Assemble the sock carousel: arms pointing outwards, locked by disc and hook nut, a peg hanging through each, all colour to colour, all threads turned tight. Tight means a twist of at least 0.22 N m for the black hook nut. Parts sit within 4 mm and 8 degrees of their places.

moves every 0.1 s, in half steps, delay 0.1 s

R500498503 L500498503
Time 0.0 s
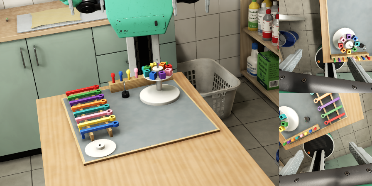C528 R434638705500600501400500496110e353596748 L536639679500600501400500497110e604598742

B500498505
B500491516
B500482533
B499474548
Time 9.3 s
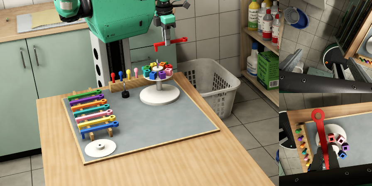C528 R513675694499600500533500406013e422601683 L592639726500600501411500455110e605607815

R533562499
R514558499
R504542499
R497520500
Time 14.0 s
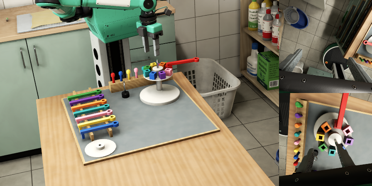C528 R492681691501600500565499424054e404607679 L591639725500600501410500455110e605607815

R402532497500466503500e412530496
R407564496500466503500e421544494
R414582495498468501500e429550495 L497498500
R433590497500476500500e451552493
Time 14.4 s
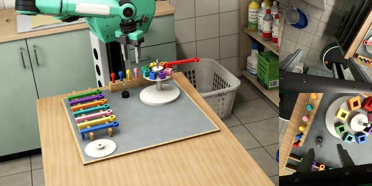C528 R471690690500600500583500444054e384612678 L592639726500600501411500455110e605607815

R456586499500486500500
R477566500498492501500
R491540502
R498518501
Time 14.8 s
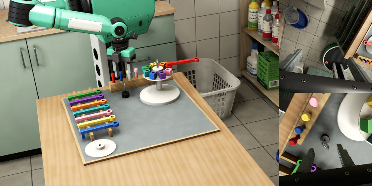C528 R463706690500600500588500452054e376622677 L591639725500600501411500455110e605607815

hold
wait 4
R500498503
hold
hold
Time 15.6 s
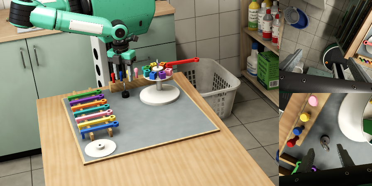C528 R464708690500600499588500452054e377623676 L592639725500600501411500455110e605607815

R498502501500500500492
R497520500502502499500
R494542499
R494558499500502500500
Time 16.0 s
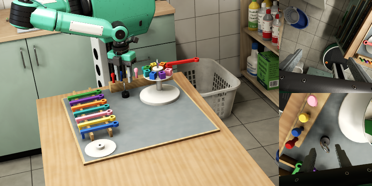C528 R463711690500600500587500451046e377624676 L592639725500600501411500455110e605607815

R497560500e520526489
R498556501e518524491
R498546501e515522493
R498534501
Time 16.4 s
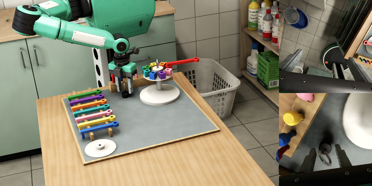C528 R463723689500600500587500451046e379629674 L592639725500600501411500455110e605607815

R498520501500500500496
R498510501
hold
hold
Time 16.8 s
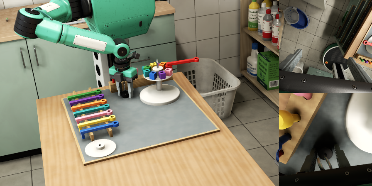C528 R463727689500600500587500451042e381632673 L592639725500600501410500455110e605607815

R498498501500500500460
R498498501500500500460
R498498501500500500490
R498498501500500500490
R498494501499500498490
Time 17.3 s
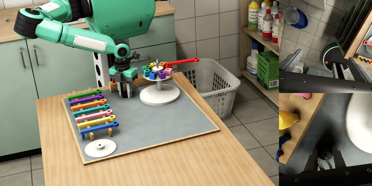C528 R463727689500600500587500451031e381632673 L592639725500600501410500455110e605607815

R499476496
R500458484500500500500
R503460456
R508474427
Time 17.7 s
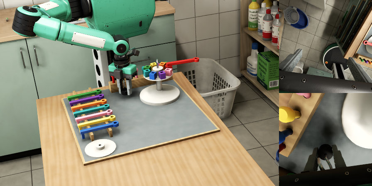C528 R463722687500600500587500451032e379630674 L591639725500600501410500455110e605607815

R509490400e506502498
R513496382e516506495
R513498376e522510492
R513498376e531516491
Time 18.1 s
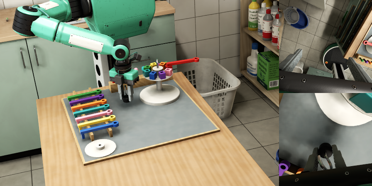C528 R466720665500600501587501451031e380630674 L592639725500600501411500455110e605607815

R512498378e540518489
R511500383
R511504402
R506512428
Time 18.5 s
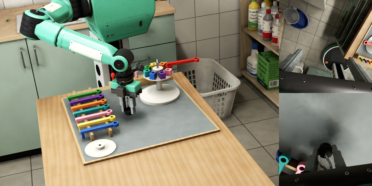C528 R469720639500600501587501451031e386633672 L592639725500600501410500455110e605607815

R505520458
R501524482
R499516496
R498506501
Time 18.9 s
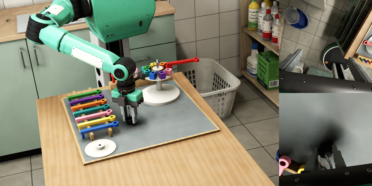C528 R470725631500600500587500451031e391638671 L592639725500600501410500455110e605607815

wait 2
R498498501
R498502501
R498508501
R498510501
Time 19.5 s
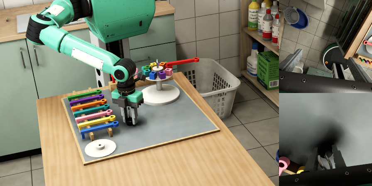C528 R470726631500600500587500451031e392638671 L592639725500600501411500455110e605607815

R498508501
R498498501
hold
hold
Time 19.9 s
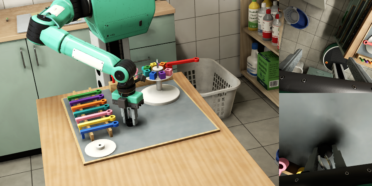C528 R470726631500600500587500451031e392639670 L592639726500600501411500455110e605607815

hold
hold
hold
R498498501500500500516
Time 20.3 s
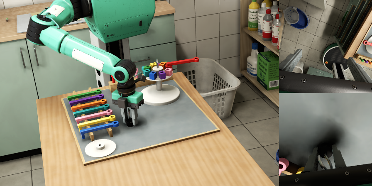C528 R470726631500600500587500451031e392639670 L592639725500600501411500455110e605607815

hold
hold
hold
R498486501
R498460501
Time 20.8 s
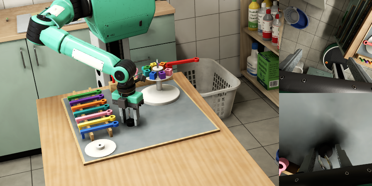C528 R470726631500600500587500451047e392639670 L592639725500600501410500455110e605607815

R497432503
R497410505
R490410510500504500497
R475432517500512500500
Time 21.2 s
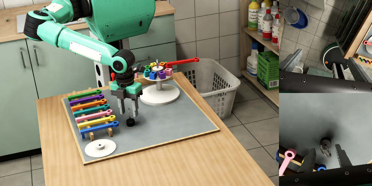C528 R470714631500600500587500451047e389633671 L592639725500600501411500455110e605607815

R451460529500522500493
R427482543500534500500
R409496556502542499494e409488527
R396508563502546499500e400494535
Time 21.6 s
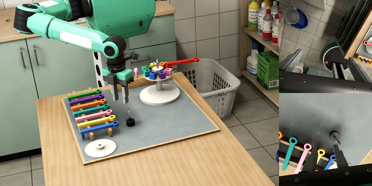C528 R461704637500600499579500438038e378628675 L592639725500600501410500455110e605607815

R395514564500548500500
R395518564501548502500
R404516559501544502500
R416514552500538500500
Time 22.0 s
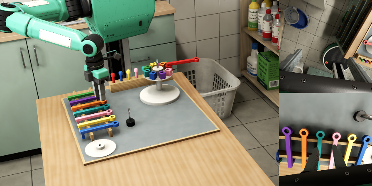C528 R440707650500600499553499415032e356628683 L591639725500600501411500455110e605607815

R436512541502530499500
R457508529503520500500
R475504517501512502500
R491500508
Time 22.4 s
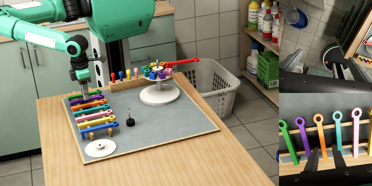C528 R426709659501600500533500406032e341633692 L591638725500600501411500455110e605607815

hold
hold
R498520501e508498494
R498540501500500500497
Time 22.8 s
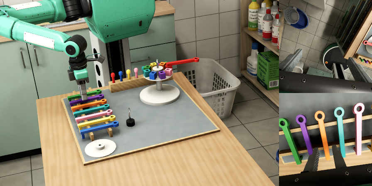C528 R424709659500600500531500405032e340633693 L591639725500600501410500455110e605607815

R500548503e511518488
R501544502e505526491
R500532503e507522492
R498518501500500500495e503514495
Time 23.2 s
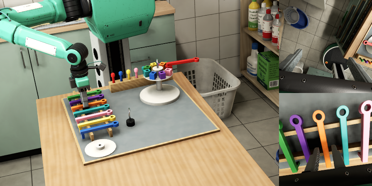C528 R425719659500600500531500405029e342636691 L591639725500600501411500455110e605607815

R500508503e506504495
R500502503499500498476e503502497
hold
hold
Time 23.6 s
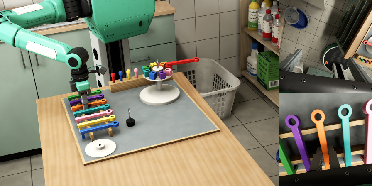C528 R425722659500600500531500405013e342638691 L591639725500600501410500455110e605607815

hold
R501492502
R503470503500498500500
R508446507
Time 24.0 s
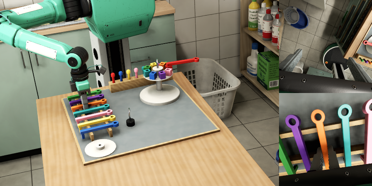C528 R425721659500600500531500405013e341638691 L591639725500600501411500455110e605607815

R527430517500492500500
R548426528500486500500
R572432542501480502500e553460470
R589442549501476502500e568454463
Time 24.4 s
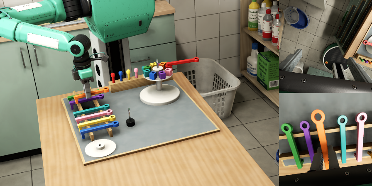C528 R430708662501600500536500407013e343634690 L591638725500600501411500455110e605607815

R598446555500474500500
R599446556500474500500
R599448556500474500500
R599450556502472499500e597460471
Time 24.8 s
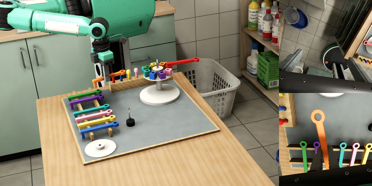C528 R449697673499600500553500415013e359625683 L592639725500600501411500455110e605607815

R599452556500472497500e598460478
R599454556499474498500e600466481
R599456559500474500500e604468486
R598458558502472499500e606470492
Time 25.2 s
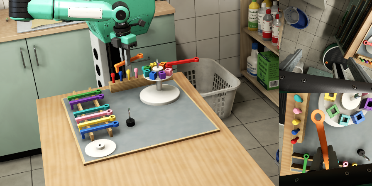C528 R471687684500600499568500427013e379616678 L591639725500600501411500455110e605607815

R599458556502472499500
R595460554500474500500
R587466551499476498500
R574474544500478497500
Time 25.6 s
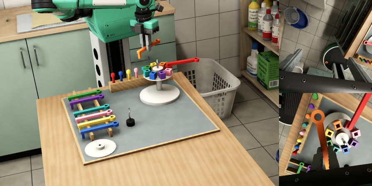C528 R492678696499600500582501442013e402610677 L592639725500600501411500455110e605607815

R553496531502484499500
R539520523500488500500
R531546519499490498500
R529560517499492498500
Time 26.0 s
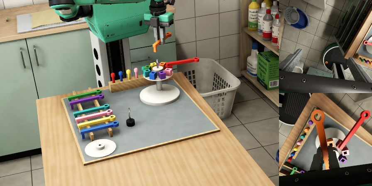C528 R505677703499600500588501453013e416610678 L592639726500600501411500455110e605607815

R517554512
R507536505502498499500
R497518503
hold
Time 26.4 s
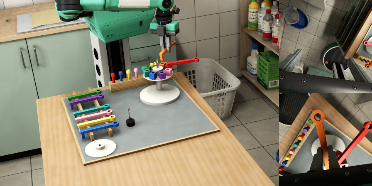C528 R510688705500600500590500457013e423615677 L592639725500600501411500455110e605607815

hold
R498498501
hold
R498500504
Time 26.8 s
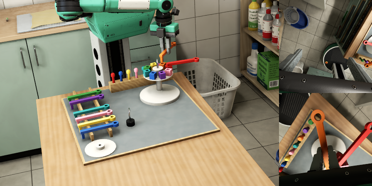C528 R509689705500600500590500457013e423616677 L592639725500600501410500455110e605607815

R497502505
R498502504
R497502503
R498506501
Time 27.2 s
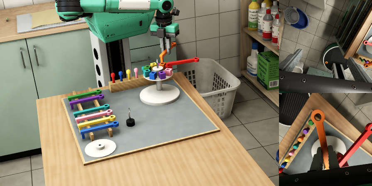C528 R509689706500600500590500457013e423616677 L592639725500600501411500455110e605607815

R497510500
R497510500
R497510503
R497510503
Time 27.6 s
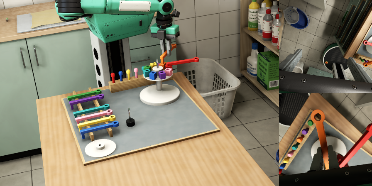C528 R510691706500600501590500457013e423617677 L592639725500600501411500455110e605607815

R497510503
R498510501
R498510501
R498510501
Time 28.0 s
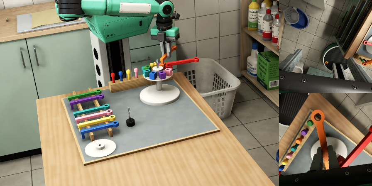C528 R509694706500600500590500457013e424618677 L592639725500600501410500455110e605607815

R496510501
R496506501
hold
R498498501
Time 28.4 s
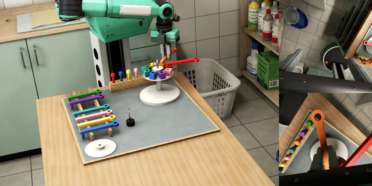C528 R509696706500600500590500457013e424619676 L592639725500600501411500455110e605607815

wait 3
R496498501
hold
R496498501
hold
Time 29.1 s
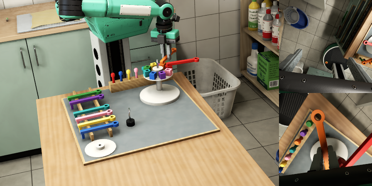C528 R509696706500600501590500457013e424619676 L592639725500600501411500455110e605607815

hold
R497498503500500500514
hold
hold
hold
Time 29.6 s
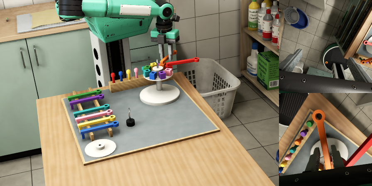C528 R509696706500600501590500457027e424619676 L592639725500600501411500455110e605607815

R494484499e494490502
R491456495e487476506
R475434482499506498500
R453430461499514498500
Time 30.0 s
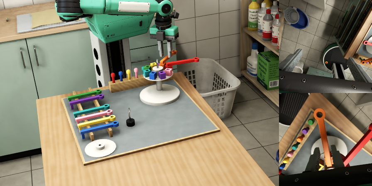C528 R508690705500600500590500456027e423616677 L592639725500600501410500455110e605607815

R427442438500520500503
R409462422500526500500
R401486415500530500500
R400508414500530500500
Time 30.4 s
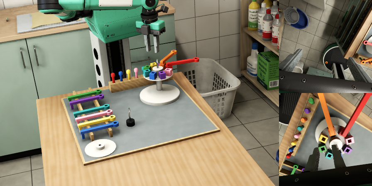C528 R493680691501600500582499442030e405612676 L592639725500600501410500455110e605607815

R403528414500528500500e403524501
R404542416500528500500
R405546417498528501503
R406548419500528503500
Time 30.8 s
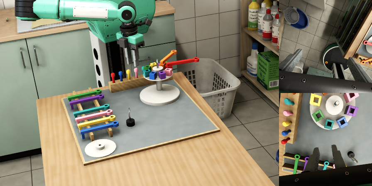C528 R473687673501600500568500427030e383617677 L592639725500600501411500455110e605607815

R406550419498528501500
R406550419498526501500
R406548419500526500500e443530515
R406548419500528500500
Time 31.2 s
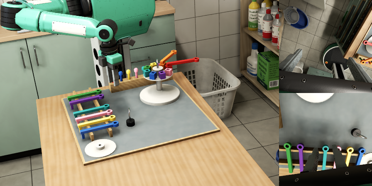C528 R454698656500600500552500415033e367625679 L591639725500600501411500455110e605607815

R411546425498526501500
R420542433498524501500
R437532448498518501500
R457520463498512501500
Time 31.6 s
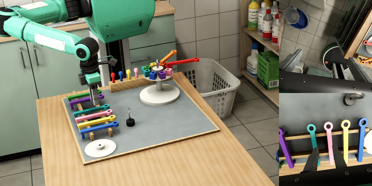C528 R436707640500600500535500406033e356632682 L591639725500600501411500455110e605607815

R477510480498508501500
hold
hold
hold
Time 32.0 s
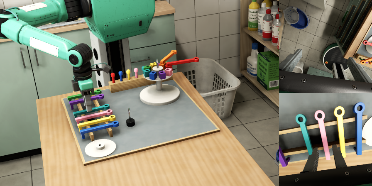C528 R432710636499600500531500405033e354634683 L591639725500600501411500455110e605607815

hold
hold
R503498503
hold
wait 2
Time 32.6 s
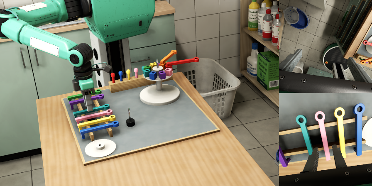C528 R432710637499600500531500405033e354633683 L591639725500600501410500455110e605607815

R496516501500500497496
R494536499500500497495e506508495
R494544499500500500500
R496538501
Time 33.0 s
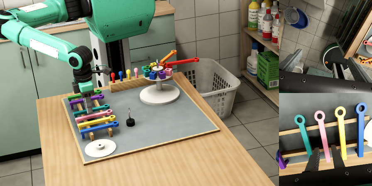C528 R432713636501600500531500405028e354634683 L591639725500600501410500455110e605607815

R497528503
R498516501500500500496
R500508503
R500502503500500500476
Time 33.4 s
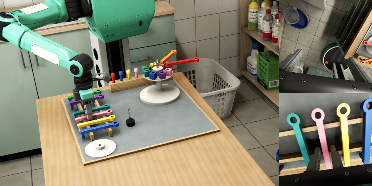C528 R431720636500600500531500405024e355636682 L591639725500600501411500455110e605607815

hold
hold
hold
R498492501
R500468503500498500500
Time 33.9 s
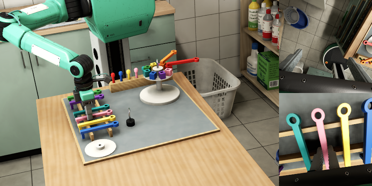C528 R431721636500600500531500405013e355637682 L591639725500600501411500455110e605607815

R504442505500490500500
R519432511500466500500
R534438516500440500500
R550452524498414501500e531480488
